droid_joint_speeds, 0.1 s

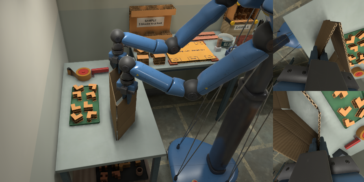R joints -4 36 74 0 -109 -61, 633 -174 254, 0 0 -100, 91 -41 0, 11. L joints -15 31 82 0 -113 80, 587 82 252, 0 0 -100, 91 -42 0, 11. Torso joints 834. Base. Camera 611 912 1048, -6 -75 -66, -100 6 3

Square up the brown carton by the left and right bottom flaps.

[0.00, -0.02, 0.04, 0.00, 0.00, -1.25, 0.92, 0.00, 0.00, 0.00, 0.00, -0.02, 1.26, 0.93, 0.000, 0.000, 0.000, 0.00]
